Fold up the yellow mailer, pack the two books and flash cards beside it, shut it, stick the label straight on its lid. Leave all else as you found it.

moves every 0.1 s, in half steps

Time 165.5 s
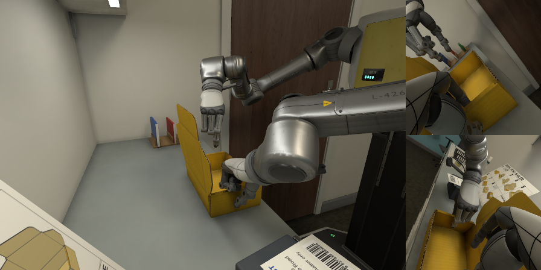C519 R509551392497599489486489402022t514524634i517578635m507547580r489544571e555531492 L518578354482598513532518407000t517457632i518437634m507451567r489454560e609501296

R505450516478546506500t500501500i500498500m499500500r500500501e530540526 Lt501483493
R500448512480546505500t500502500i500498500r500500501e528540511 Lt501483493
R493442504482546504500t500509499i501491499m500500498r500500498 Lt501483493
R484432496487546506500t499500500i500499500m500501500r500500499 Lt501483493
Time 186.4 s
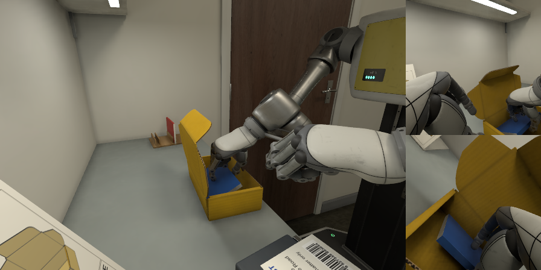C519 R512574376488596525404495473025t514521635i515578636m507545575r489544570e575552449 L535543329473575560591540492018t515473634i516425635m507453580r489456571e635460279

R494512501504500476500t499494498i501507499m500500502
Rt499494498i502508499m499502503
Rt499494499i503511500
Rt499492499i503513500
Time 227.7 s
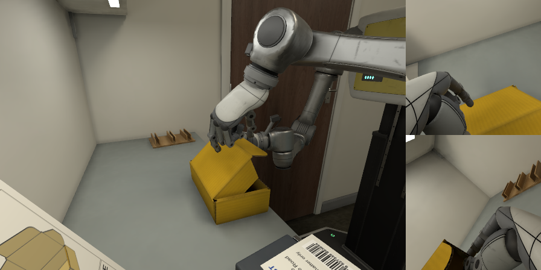C519 R511562400428508431431501572000t517542634i518557635m507549567r489546560e617578481 L517544366519589542590467529048t511493634i516405635m507453580r489456571e605506302

L495524526t499508500i500492500
hold
L503500501500500500500
hold
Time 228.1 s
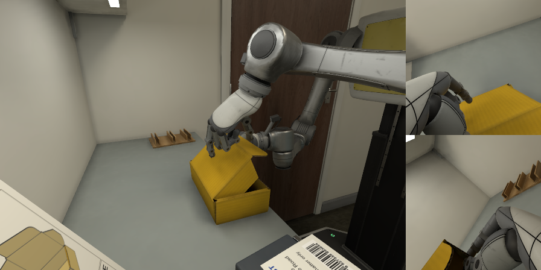C519 R511562400428508431431500572000t517542634i518557635m507549567r489546560e617578481 L516547370519589542590467529060t510501634i516397635m507453580r489456571e603508304

hold
L508504502498498508500t500499500i500503500
L516510500493496516500t501496500i500506500
L521514499493496519500t501492500
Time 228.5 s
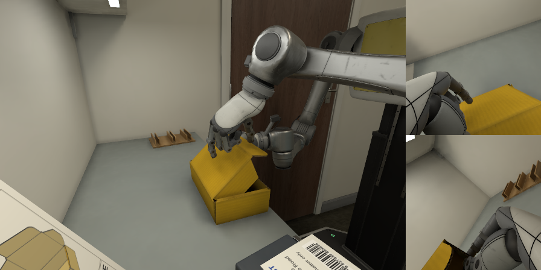C519 R511562401428508431431501572000t517542634i518557635m507549567r489546560e617578481 L517548369513591540591473531057t510500634i516400635m507453580r489456571e605510303

L519514500494496518500t502490500i500505500
L515516502495498515500t501491500i500506500e519518489
L508514502497500514500t501496500i500507500
L505514501497500514500t500503500
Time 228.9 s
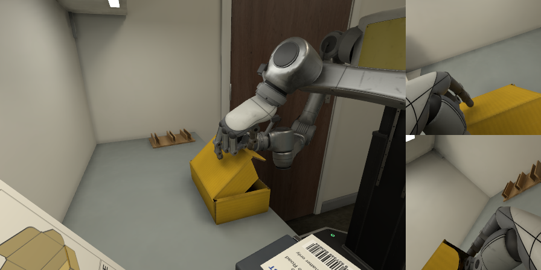C519 R511562401428508431431500572000t517542634i518557635m507549567r489546560e617578481 L520551369502593537593485533043t512490634i516408635m507453580r489456571e609514300

Rt502514495i503483493 L503514501496500512500i500505500
Rt501505499i501494498 L503510501496500509500t500499500i500501500
Rt500499500i500501500 Lt500491500i500506500m500500499r500500499
Lt501490500i501506500m500500497r500500497
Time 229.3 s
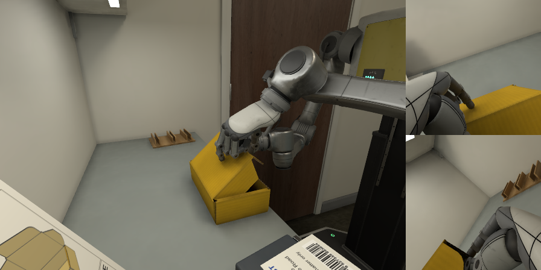C519 R511562401428508431431501572000t517540634i518558636m507549567r489546560e617579481 L520553369496594535594492534043t512492634i516412635m507453580r489456571e611517300

Ri500501500 Lt500491500i500506500m500500497
Rt500500499i500501500 Lt500492500i500505500m500500497r500500497
Rt500498500i500503500 Lt500492500i500506500m500500498
Rt499493500i499509499m500499503r500499503 Lt500492500m500500498
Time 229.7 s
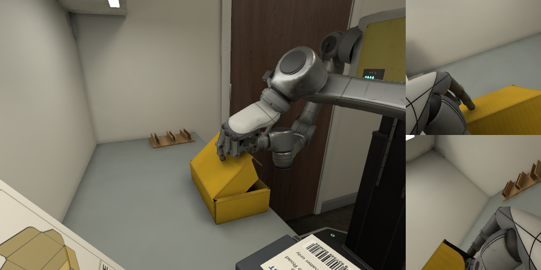C519 R511562400428508431431501572000t517539634i518560636m507549567r489546560e617578481 L520553369496594535594492534039t512489634i516415636m507453576r489456567e611517300

Rt498490500i498513499m500499505r500499506 Lt500493499r500499499
Rt499493500i499509500m500499508r500499506 Lt500493499i500506499
Rm500500505r500499506 Lt500493499i501507499
Rm500501504r500499505 Lt500493500
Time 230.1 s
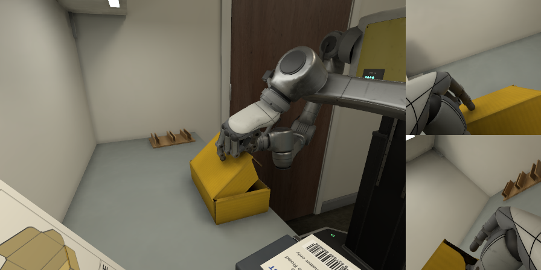C519 R511562400428508431431501572013t515530634i517572635m507547575r489545567e617578481 L520553369495594535594492534036t512487634i517415635m507453575r489455566e611517300

R507498503t500499500m500500502r500499504 Lt500493500
R536498513m500500502e520504518 Lt500493500
R563494530m500500502r500499501e542506535 Lt500494500m500500499
R553484559m500500502e542504554 Lt500494500r500500499
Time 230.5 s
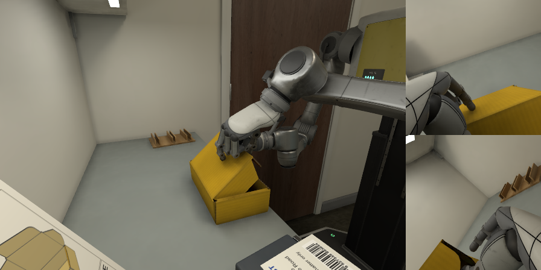C519 R518562403428509431431501572014t515529634i517572635m507548577r489544571e622579485 L520553369495594535594492534035t513486634i517416635m507453575r489455566e611517300

R521474581e540500553 Lt500494499
R494472574m500500502e532500530 L505508504496500509500t499495499i500507499
R481470554e520502506 L509518504492500521500t499495499
R478470541m499500501e500500507 L514522503493502527500t500493500i500507500
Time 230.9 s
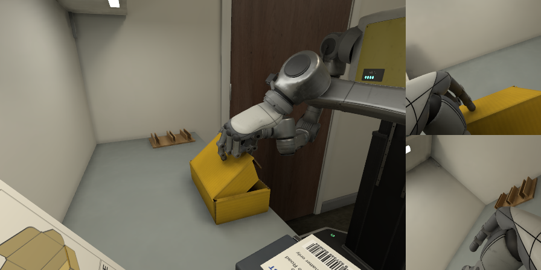C519 R518557418429509430430501572014t515529634i517572635m507548580r489543571e628579493 L520554369488594532594500534034t513486634i517418635m507453574r489455565e613520299

R479470539 L515524502493502527500t500492500r500500501
R487480524 L515528505493500527500t500492500i500505500
Ri500501500 L515532505493500527500t499493499m500500501
L515532505495500519500t499493499
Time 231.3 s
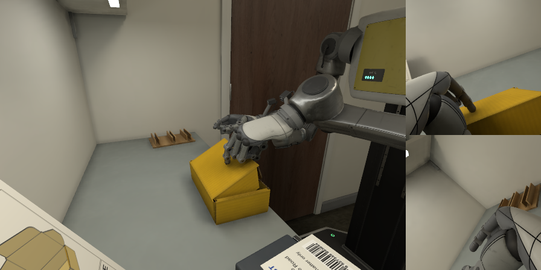C519 R515553423429508431430501572014t515529634i517572635m506547580r489543571e627579495 L522559370470591527592521532032t513485634i517420635m507453574r489455566e621530299

R500500500 L512528504498500508500t499493499
L508516502501502495500t499494499
L504506500504504484500t499496500i500503500e486474492
L503498501504504476500t500499500i500501500
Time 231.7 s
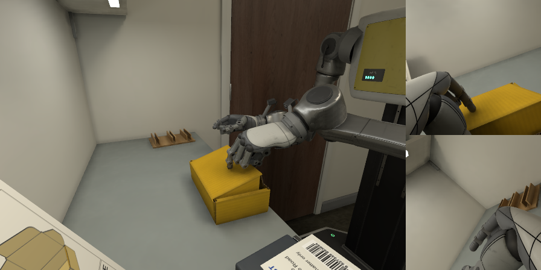C519 R515553423428508431431501572014t515529634i517572635m506548580r489543571e627579495 L524562370471592528593520531030t513482634i517419636m507453575r489455566e622531299

L505498501506502475500t500502500i500501500
L512504504505502478500i500500499
L518510506504502484500i500502500
L520514506503500489500t500501500i500503500
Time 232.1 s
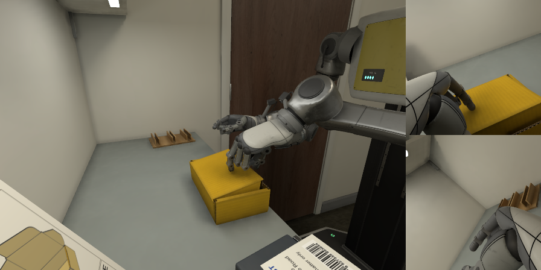C519 R515553423428508431431501572014t515529634i517572635m506548580r489543571e627579495 L526563371486594531595505530033t513484634i517416635m507453575r489455566e619526298

L518516506t499504500i500501500
R503498501 L512520504501500497500t499507500i500496500m500500501r500500501
L509520504t498509500i499490499m500500503r500501503
L505512504t498509500i499486499m500500504r500501504
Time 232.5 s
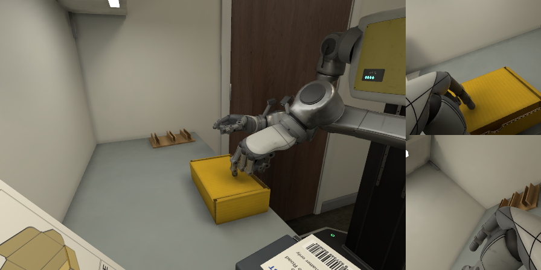C519 R515553423428508431431501572014t515529634i517572635m506548580r489543571e627579495 L529567372488594532595502530041t512490634i517412635m507453576r489456568e621529298

L501504502t499505500i499486499
Li499488499m500500502r500500502
Li499493500
Lt500499500
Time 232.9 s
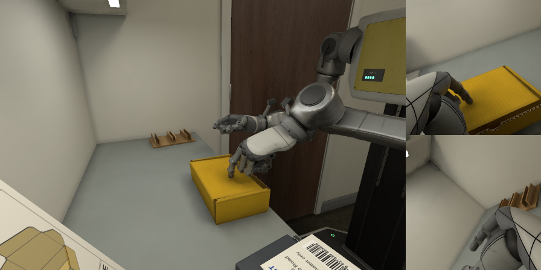C519 R515553423428508431431501572014t515529634i517572635m506548580r489543571e627579495 L529568372488594532595502530053t511495634i516399635m507453580r489456571e621529299

Li499498500
L500498500i499499500
L500478500i499500500e490480495
L501456497497502499500t500498500i499501500
L507448493483516499500i500505500
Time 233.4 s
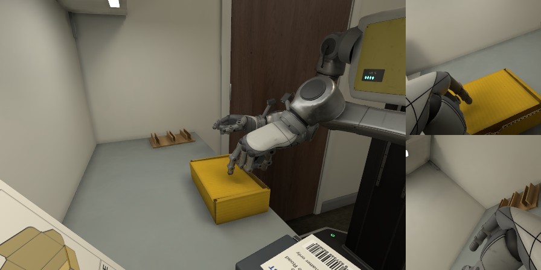C519 R515553423428509431431501572014t515529634i517572635m506548580r489543571e627579495 L529564371488594531595502530052t511494634i515399635m507453580r489456571e620525297

R501496497504498500500t500498500i500501500 L513456487466530498500t501497500i501505500
R486486481520488495500 L517462482456538497500i501506500
R467476462539476488500t499498500i499502500e393470532 L517464482454540498500t500496500
R458472451549472484500e360452536 L516468481456538497500t501489500i501510500m500500498r500500498
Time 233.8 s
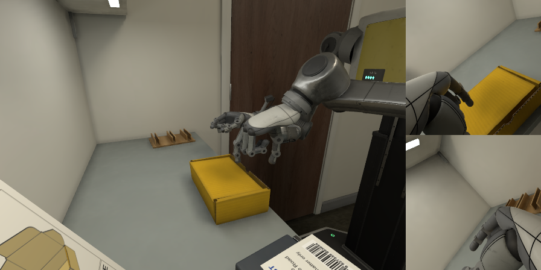C519 R512551418435521427425494565016t515528634i517573635m506548580r489543571e616576498 L532556367494600505600506504045t512491634i516406635m507453580r489456571e615511294

R459472448551470483500t499498500i499503500e352438530 L516470481456538497500t500498500i500503500m500500501r500500501
R465472451549468484500e359428523 L520474479456540494500t500499500i500503500m500500501r500500501
R469474453550466486500i500502500e367418520 L524480478456540494500t500495500i500506500m500500499r500500499
R473478460549464491500t500498500i500502500e381412521 L523486476458540493500t500499500i499502500m500499500r500501500
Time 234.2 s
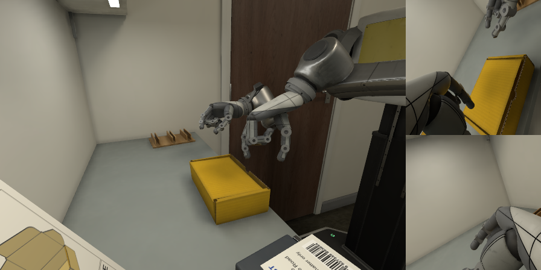C519 R504547407456554428411483542020t515526634i516576635m506548580r489543571e587562503 L536550361494596474596499473037t513486634i517413635m507453580r489456571e612497292

R476482468547462492500 L523490476459540490500t500497500i500505500m500500499r500500499
R478484471547460492500t500498500i500502500 L524494474458540488500t500502500i500499500m500500501r500500501
R480484470545460493500t500498500 L526498473458538488500t500498500i500502500
R483486468544458495500t500498500i500502500 L526502473459538490500t500499500i500503500
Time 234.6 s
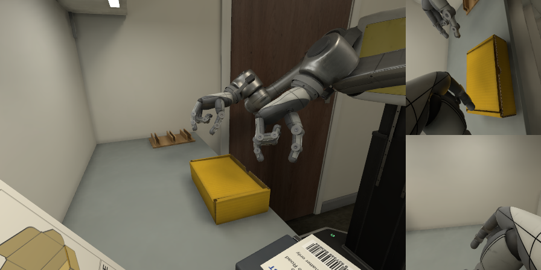C519 R499546401478578442403478508023t514524634i517578635m506548580r489543571e567543506 L541549354489584447584480449034t513484634i516415635m507453580r489457571e611488292

R485490472542456496500t500498500 L527502472459540490500t500493499i500510499m500500498r500500498e496462500
R488492477538454498500t500498500i500502500e441406496 L528506469459540487500t500499500i500502500m500500501r500500501
R493494481535452500500e452410494 L529508466460540485500t501497500i500501500m500500501r500500501
R496496482532450499500t500498500i500502500 L529508466460540485500t500498500i500502500m500500501r500500501
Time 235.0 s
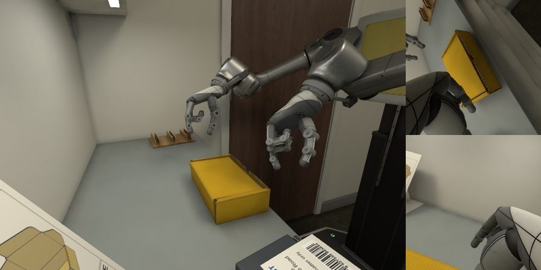C519 R497546396495593463406483469026t514522634i517580636m506548580r489543571e554523505 L545550347477567429563455437028t513481634i516420635m507453580r489457572e611480291

R497502483532450499500 L530512465462540484500t500492499i501509499m500500497r500500497
R498500485531450500500t500498500i500502500 L530514465462540484500t500499500i500501500m499500500r500500499
R501502486529448501500 L530514465462540484500t500498501i499500501m500500501r500500501
R503506489525446503500t500498500i500502500 L531514462461540482500t500498500i500501500m500500501r500500501
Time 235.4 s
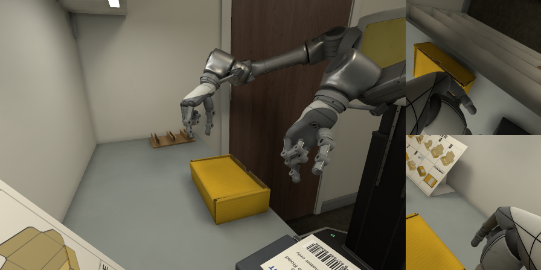C519 R497547394505599486425494434029t514520634i517582636m506548580r489543571e547508500 L551552339460549422537431438022t514477634i517423635m507453580r489457571e613476290

R506508491518444503500 L533514461462540481500t501491499i501509499m500500497r500499498
R510510496516444504500t499498500i499502500 L532514460462540481500t500499500i500502500m500500501r500500501
R511510498516444504500 L532516460463540478500t500498501i499500501r500500501
R513512499516444504500t500498500i500502500 L531516458463538478500t500498500i500502500m500500502
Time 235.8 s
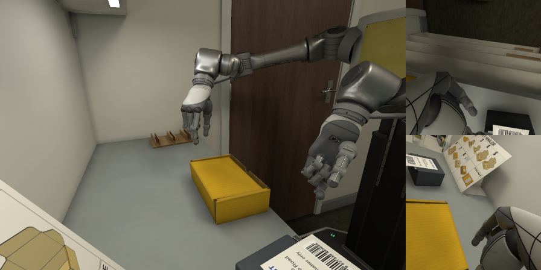C519 R498550393504600502458504409032t513518634i516584636m506548580r489543571e544500496 L556555330443534426508412453016t515473634i517427635m507454580r489457571e615473288

R512512497515446502500 L531516458463538478500t500501500i500501500
R509506499510466501500i500501500 L533516459465540477500t500498500i499502500e510482496
L530514461466536479500t500497500i500503500
L518506475478522487500t501490498i501510497m500500497r500500497
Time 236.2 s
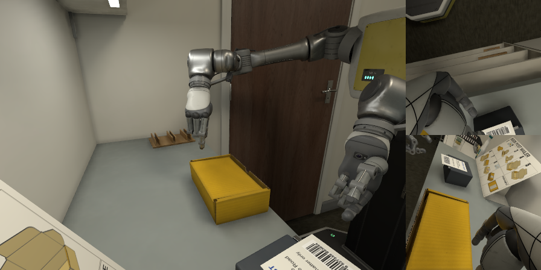C519 R500552393502599510483510402034t513517634i516585636m506548580r489543571e542498491 L562558321427526437483404480013t515470634i516429636m507454580r489456571e618469287

L507500493492508495500t500499500i500499500m500499500r500501500
Li499496501r500500501
hold
L499502498
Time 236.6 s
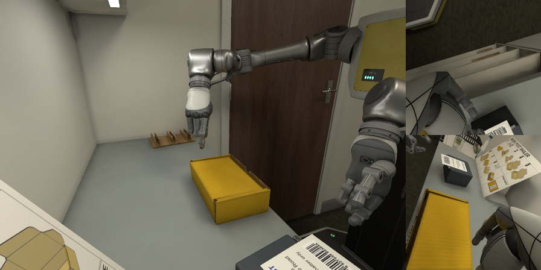C519 R500552393502599510483510402034t513517634i516586636m506548580r489543571e542498491 L563559321425526439480403484012t515469634i516429636m507453580r489457571e618469286

L477520481500500500500
L456536463500502500500t500499501i500502500
L449534459500504500500
L451522462t500499500i500503500
